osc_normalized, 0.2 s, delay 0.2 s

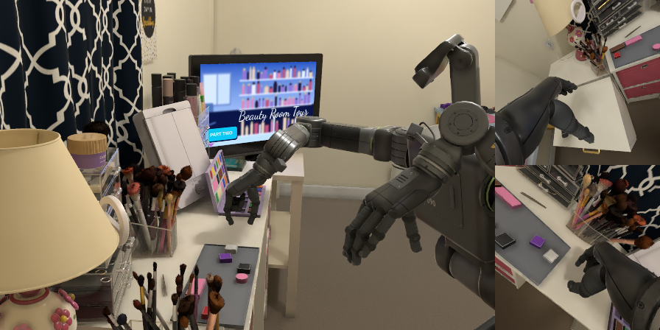R 548 -235 65, 1 5 -100, 99 -15 0, 21, tips 15 21 124, 15 72 126, 6 43 74, -10 40 66, -21 39 59. L 444 307 228, 0 0 -100, -100 0 0, 96, tips 15 12 123, 21 -106 124, 4 -106 125, -13 -107 122, -28 -104 102. Camera 837 957 568, -24 -93 -28, -97 24 3

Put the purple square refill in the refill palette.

[0.140, 0.237, -0.014, -0.015, -0.004, 0.022, 0.55, 0.000, 0.000, 0.000, 0.000, 0.000, 0.000, 0.000, 0.000, 0.000, 0.000, 0.000, 0.000, 0.000, 0.000, 0.000, 0.000, 0.003, -0.001, 0.000, 0.000, 0.000, -1.00, 0.000, 0.000, 0.000, 0.000, 0.000, 0.000, 0.000, 0.000, 0.000, 0.000, 0.000, 0.000, 0.000, 0.000, 0.000]
